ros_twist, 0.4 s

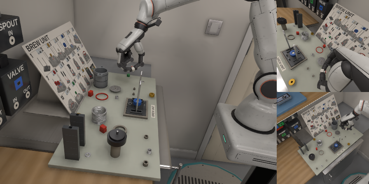R 606 -124 957, -30 7 -95, 84 49 -23, 0, tips 24 52 154, 26 81 156, 9 64 89, -15 61 79, -31 60 72. Base. Camera 497 716 1342, 7 -86 -51, -98 -15 12

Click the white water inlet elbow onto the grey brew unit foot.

twist: {linear: {x: 0.003, y: 0.114, z: -0.001}, angular: {x: 0.41, y: 0.12, z: 0.85}}
gripper: {position: 0.000}
thumb: {thumb_x: 0.000, thumb_y: 0.000, thumb_z: 0.000}
index: {index_x: 0.000, index_y: 0.000, index_z: 0.000}
middle: {middle_x: 0.000, middle_y: 0.000, middle_z: 0.000}
ring: {ring_x: 0.000, ring_y: 0.000, ring_z: 0.000}
little: {little_x: 0.000, little_y: 0.000, little_z: 0.000}
cmd_vel: {linear: {x: 0.000, y: 0.000}, angular: {z: 0.000}}
